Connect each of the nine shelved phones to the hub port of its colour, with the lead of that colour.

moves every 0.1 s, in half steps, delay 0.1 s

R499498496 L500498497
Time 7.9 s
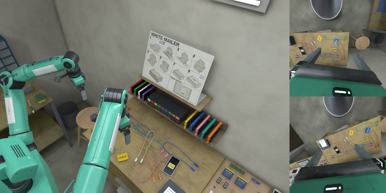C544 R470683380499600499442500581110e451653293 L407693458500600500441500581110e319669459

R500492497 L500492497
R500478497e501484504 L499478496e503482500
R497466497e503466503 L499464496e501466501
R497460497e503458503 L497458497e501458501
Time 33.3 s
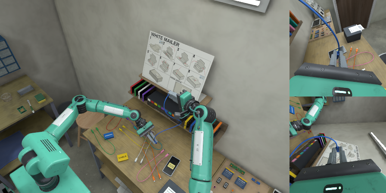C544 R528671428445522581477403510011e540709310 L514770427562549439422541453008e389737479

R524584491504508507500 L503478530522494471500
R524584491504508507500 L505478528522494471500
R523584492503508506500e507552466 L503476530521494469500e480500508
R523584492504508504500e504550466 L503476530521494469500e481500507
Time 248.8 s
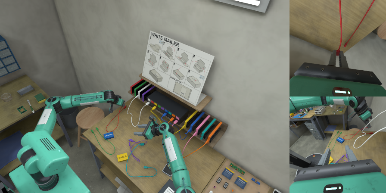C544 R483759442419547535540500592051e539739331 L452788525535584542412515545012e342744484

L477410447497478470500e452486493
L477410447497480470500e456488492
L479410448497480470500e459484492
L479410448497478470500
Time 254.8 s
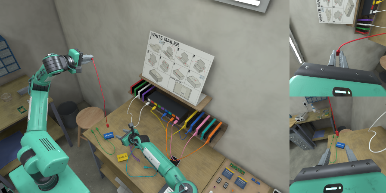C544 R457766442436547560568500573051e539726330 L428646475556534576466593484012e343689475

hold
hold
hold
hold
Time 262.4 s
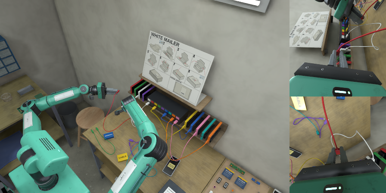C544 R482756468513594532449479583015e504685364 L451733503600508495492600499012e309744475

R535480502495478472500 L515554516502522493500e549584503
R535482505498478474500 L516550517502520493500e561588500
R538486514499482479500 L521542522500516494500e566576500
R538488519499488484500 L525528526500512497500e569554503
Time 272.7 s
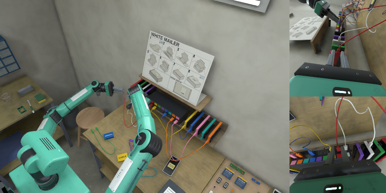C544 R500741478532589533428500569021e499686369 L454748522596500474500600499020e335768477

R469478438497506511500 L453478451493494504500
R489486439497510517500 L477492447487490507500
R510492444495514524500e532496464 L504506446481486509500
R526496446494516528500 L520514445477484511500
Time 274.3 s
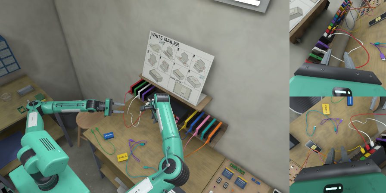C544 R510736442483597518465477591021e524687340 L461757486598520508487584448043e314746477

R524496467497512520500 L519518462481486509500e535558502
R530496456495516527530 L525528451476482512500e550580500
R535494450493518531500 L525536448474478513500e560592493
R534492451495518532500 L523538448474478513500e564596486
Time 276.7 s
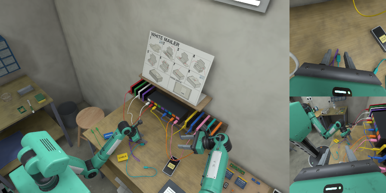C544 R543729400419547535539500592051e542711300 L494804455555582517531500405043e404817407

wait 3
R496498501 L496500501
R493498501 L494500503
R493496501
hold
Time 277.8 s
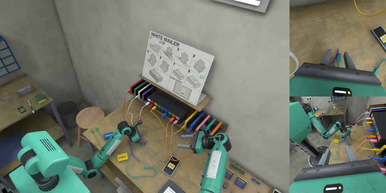C544 R543729400419547535539500592051e542711300 L494804455555581518531501405041e403817407

L463520469516494496500e447534476
L464526471514494498500
R497498500 L481528482509498497500
L500526500e489508480
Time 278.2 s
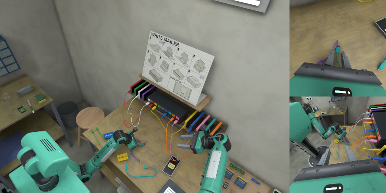C544 R543728400419547535539500592051e542711300 L487809449555578530535511407024e392824403

L518520510500500500500e506496503
L528514512e512492516
L521510510
L511508506
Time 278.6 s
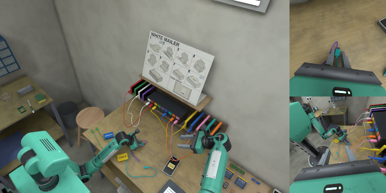C544 R543729400419547535539500592051e542711300 L491814451556578530535511407024e391824402

L503504503
hold
hold
L497498500500500500477
hold
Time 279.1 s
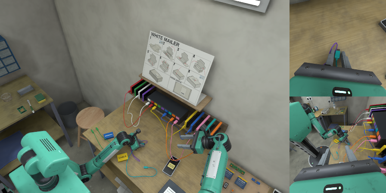C544 R543729400419547535539500592051e542711300 L492815451556578530535511407024e392824403

hold
hold
hold
hold
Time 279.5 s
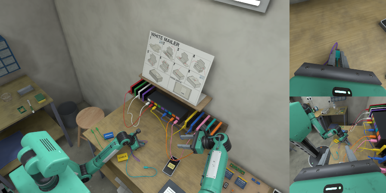C544 R543729400419547535539500592051e542711300 L492815451556578530535511407015e392824403

L499496499
L499490499
L497484500
L497472500
L497462500
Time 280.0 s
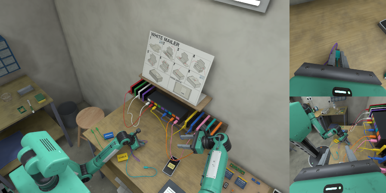C544 R543729400419547535539500592051e542711300 L492813451556578530535511407015e393823403

L497474500
L497492500
hold
hold
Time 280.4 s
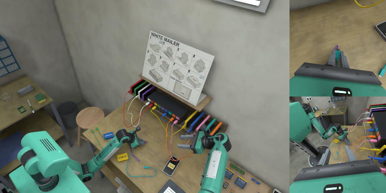C544 R543729400419547535539500592051e542711300 L492808451556578530535511407015e395822404

L497488500
L499478499500502500500e508492514
L499468499501506501500e512490519
L497464497503512503500e521488508
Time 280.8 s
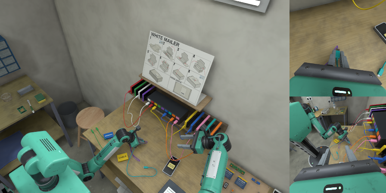C544 R543729400419547535539500592051e542711300 L492806451556578529534511407015e396821405

L497462494503520503500e524486508
L496464493504528504500e521486510
L497470491505532506500
L497474491505534506500
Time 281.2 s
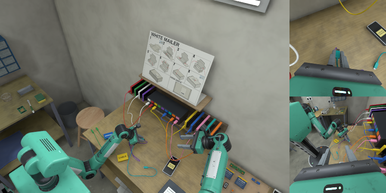C544 R543729400419547535539500592051e542711300 L492798450558578523520514403015e401819407

L496476490505536506500
L496476490505536506500
L496476490505534506500e501482551
L496476490505536506500e500480555
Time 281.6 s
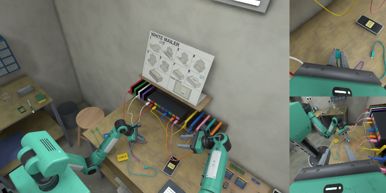C544 R543729400419547535539500592051e542711300 L492793448559580511492519402015e403815414

L493476493504536507500
L495476491504536507500
L496476490505534506500
L495476491504534504500e503474547
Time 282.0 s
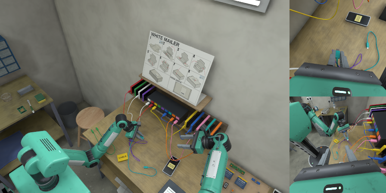C544 R543729400419547535539500592051e542711300 L491788446555583498465521409015e404811424

L493476490505536506500e490466570
L492476491505536506500e484458579
L492476491505536506500e482452577
L493476493504536504500e484450573
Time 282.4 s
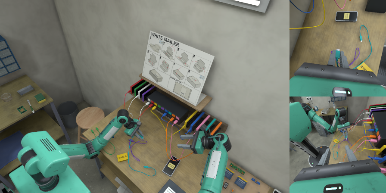C544 R543729400419547535539500592051e542711300 L491783444550586487441523423015e402804437

L493476493503534506500e488446569
L492476491504534507500e490440565
L492476491505536506500e490438559
L493476493505536506500e491434555
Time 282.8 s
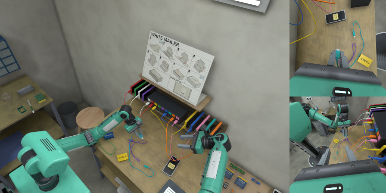C544 R543729400419547535539500592051e542711300 L490778442541589478421522443015e399792453

L492476494505536506500e494432552
L490474493505536506500e494430547
L492476494504534504500e495430541
L492476494505534506500e499430534
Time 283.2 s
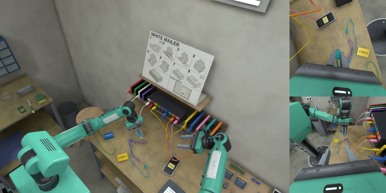C544 R543729400419547535540500592051e542711300 L488773441529591472407520468015e398777464

L492476494504536507500e502430528
L493474493504536507500e505424526
L492474494505534506500e508424520
L490476495505534506500e508428514
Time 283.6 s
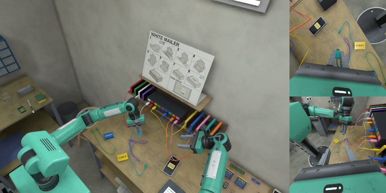C544 R543729400419547535539500592051e542711300 L487768440517594469401516495015e398760471

L490476495505536506500e510426510
L490476495505536506500e510424507
L492474497505534506500e513428502
L492474497505534506500e514430498
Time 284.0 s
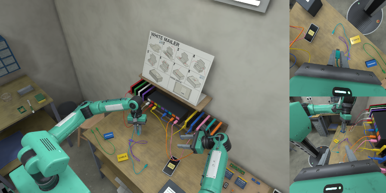C544 R543729400419547535539500592051e542711300 L486763439504595470403511523015e399743474

Re500502508 L490476495505536506500e514428495
L492476497505536506500e512430492
L493474496505534506500e515428486
L492474497505534506500e515430483
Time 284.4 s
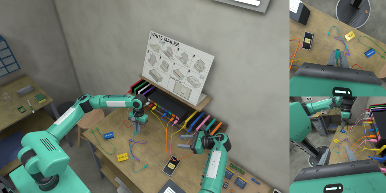C544 R543729400419547535539500592051e542711300 L485758438492596474413505548015e401727473

L493478498505532506500e516446482
L493480498504526504500e515456483
L493486498503518503500e512466486
L494490500503510503500e507480490
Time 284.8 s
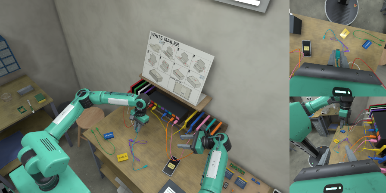C544 R543729400419547535539500592051e542711300 L484753437482597481427500568015e404714470

L497496500501506501500e507490493
L497498500
hold
hold
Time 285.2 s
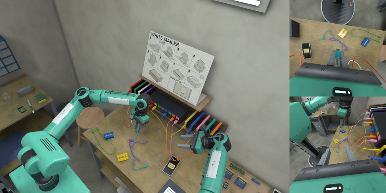C544 R543729400419547535539500592051e542711300 L484752438480597483431498572015e404710469

L496496498501502501500
L496492498501508504500e509484489
L496486498503516506500e510466482
L493482498505522506500e512458478
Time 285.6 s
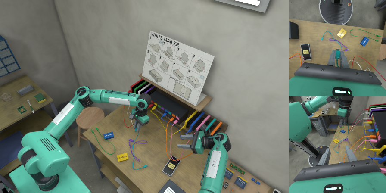C544 R543729400419547535539500592051e542711300 L483751438477596485434496575015e405709468

L492478500505530509500e518450469
L492474500507534510500e522444462
L493474498507534510500e521442458
L493474498507534510500e520442454
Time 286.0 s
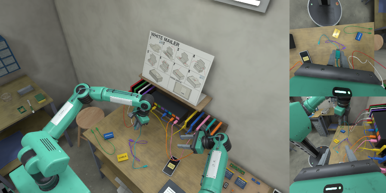C544 R543729400419547535539500592051e542711300 L482746437468595495454489588015e408697462

L493474501508534512500e517444451
L493472501508534512500e517448451
L493472501507534510500e514450451
L494474500507534510500e513460455
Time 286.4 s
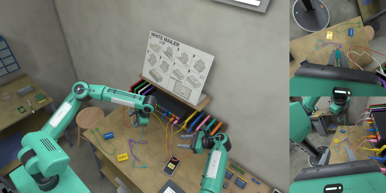C544 R543729400419547535539500592051e542711300 L482741437461592510480481596015e411684451

L494474500507534510500e513464455
L493474501507534510500e512470461
L494472500508534512500e510474463
L496474501508534512500e508472459
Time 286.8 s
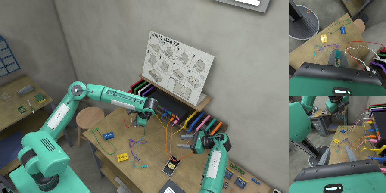C544 R543729400419547535539500592051e542711300 L481735438458587525507476597015e412675442

L496474498507534510500e505474465
L496472498507534510500e502484476
L496472501507534510500e502490484
L496474501505534511500e500488483
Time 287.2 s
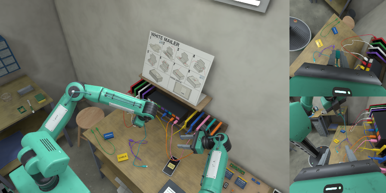C544 R543729400419547535539500592051e542711300 L481729437460582541535472590015e412668435

L497474500505534511500e498476469
L499472499507534510500e494472464
L497472497507534510500e492480477
L497474500507534510500e492486488
